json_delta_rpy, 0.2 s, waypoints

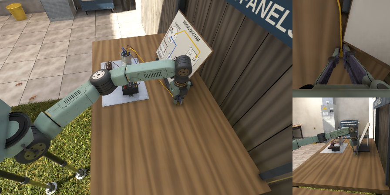R 892 10 869, 7 1 -100, 100 -1 7, 10. Base. Camera 541 -372 1522, 25 57 -79, 91 -41 -1

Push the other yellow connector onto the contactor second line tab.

{"arm": {"position": {"x": -24.2, "y": 5.0, "z": 8.0}, "rotation": {"roll": 0.2, "pitch": -0.5, "yaw": -0.5}, "grip": 0.00}, "base": {"forward": -0.1, "left": 0.0, "turn_left": 0.0}}
